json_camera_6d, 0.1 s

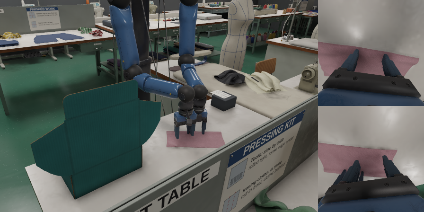R 124 137 1178, 2 85 52, -96 16 -22, 66. L 196 135 1293, -3 92 40, 100 3 1, 69. Base. Camera 724, 3 -89 -46
{"right": {"position": [0.124, 0.137, 1.178], "rotation": [0.271, 0.499, -0.823, -0.962, 0.155, -0.223], "gripper": 0.066}, "left": {"position": [0.196, 0.135, 1.293], "rotation": [-0.002, -0.398, 0.917, 1.000, 0.025, 0.013], "gripper": 0.069}, "base": [0.000, 0.000, 0.000]}

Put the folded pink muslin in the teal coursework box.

{"right": {"position": [0.148, 0.147, 1.181], "rotation": [0.161, 0.506, -0.847, -0.987, 0.083, -0.138], "gripper": 0.069}, "left": {"position": [0.196, 0.138, 1.295], "rotation": [-0.002, -0.398, 0.917, 0.999, 0.029, 0.015], "gripper": 0.069}, "base": [0.000, 0.000, 0.000]}
